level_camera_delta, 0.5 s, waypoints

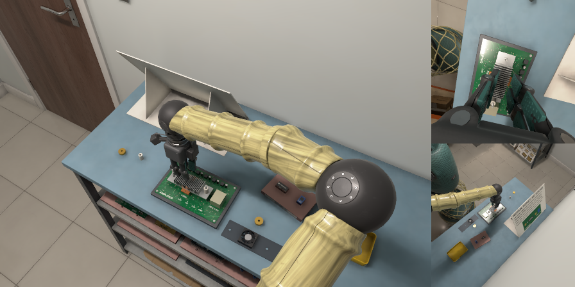R -117 894 595, 0 100 0, 51 0 86, 26. Base. Camera 997, -2 79 61, 100 3 0

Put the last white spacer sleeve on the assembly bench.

R575506450499500499500 B500500500
